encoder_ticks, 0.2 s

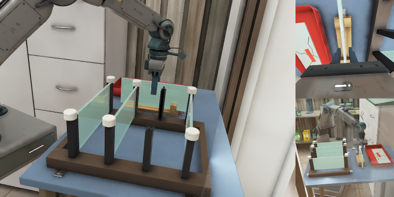R joints -44 39 20 78 -13 66 46, 390 491 80, -1 -1 -100, 33 -95 0, 25. Torso joints 436. Camera 742 -251 375, -42 83 -37, 87 48 8
1549,2487,2271,2931,1900,2805,2569,25,436

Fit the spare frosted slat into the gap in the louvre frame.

1549,2485,2271,2935,1900,2803,2569,0,436
